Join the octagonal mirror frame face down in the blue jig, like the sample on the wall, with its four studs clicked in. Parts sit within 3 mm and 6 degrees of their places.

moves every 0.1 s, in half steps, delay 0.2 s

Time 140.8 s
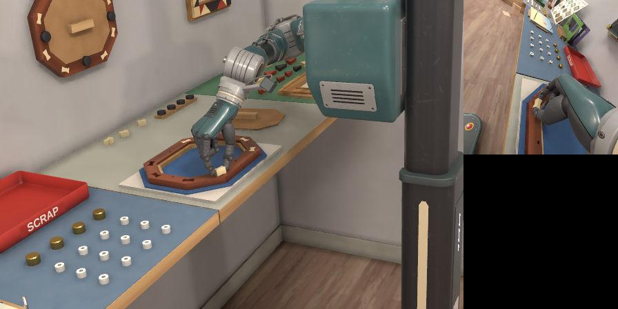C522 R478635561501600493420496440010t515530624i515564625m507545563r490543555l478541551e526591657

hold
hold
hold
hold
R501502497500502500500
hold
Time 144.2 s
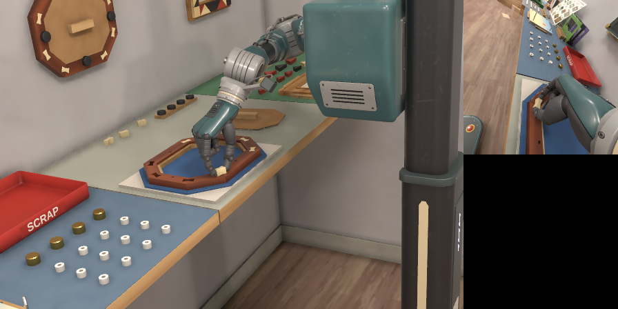C522 R478635561501600491420495441010t515530624i515564625m507545563r490543555l478541551e526591658

hold
hold
hold
R501500497501500502500
R500502496
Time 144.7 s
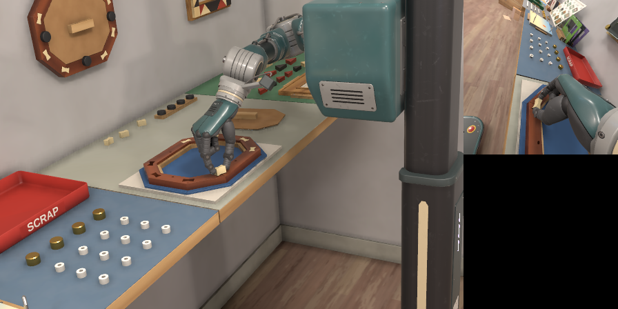C522 R478635561501599489420495440010t515530624i515564625m507545563r490543555l478541551e527591658

R500502496501500502500
R499504498
R499506498
R501508497
R501508497
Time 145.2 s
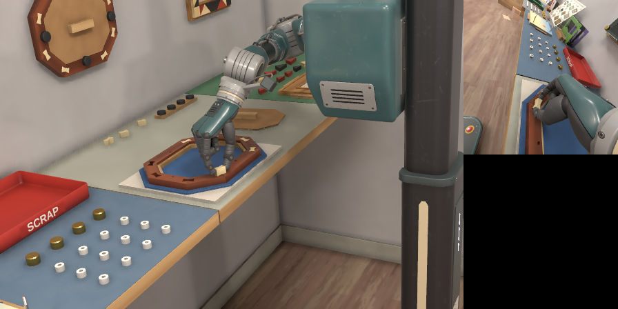C522 R478635561500599490420494440010t515530624i515564625m507545563r490543555l478541551e527591658

hold
R499506498
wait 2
R499500498
R499494498
R499494498496498498500
R501496497492498495500
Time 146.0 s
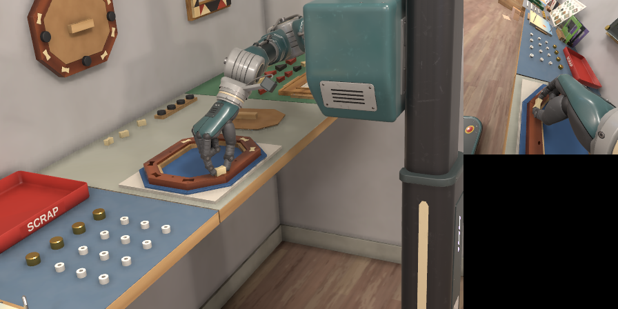C522 R478635561500599490420494440010t515530624i515564625m507545563r490543555l478541551e527591658

hold
hold
R501500497
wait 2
R501502497
R501502497501500502500
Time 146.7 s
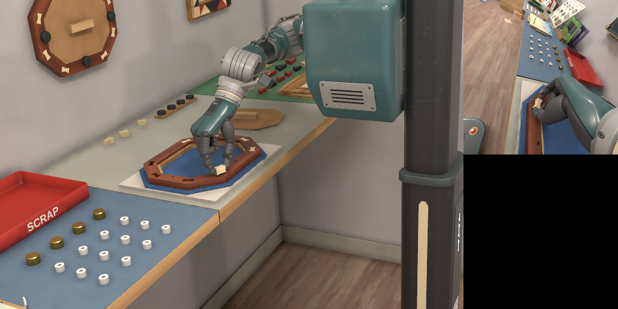C522 R478635561503599486421494439010t515530624i515564625m507545563r490543555l478541551e528591659

R501502497
R503504498
R502506499
R501508497
hold
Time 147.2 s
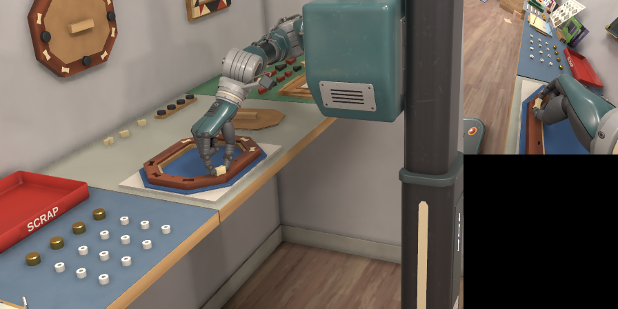C522 R478635561502599487421493439010t515530624i515564625m507545563r490543555l478541551e528592659

hold
hold
R501500497
R501494497
R501494497497498499500
hold
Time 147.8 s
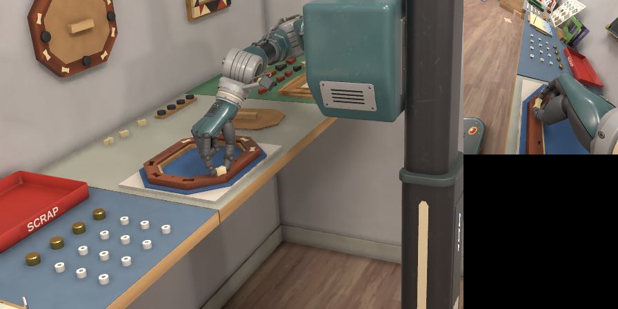C522 R478635561502599487421494439010t515530624i515564625m507545563r490543555l478541551e528592659

R501498497499500498500
hold
hold
hold
R502502499501500502500
R502502499502500503500
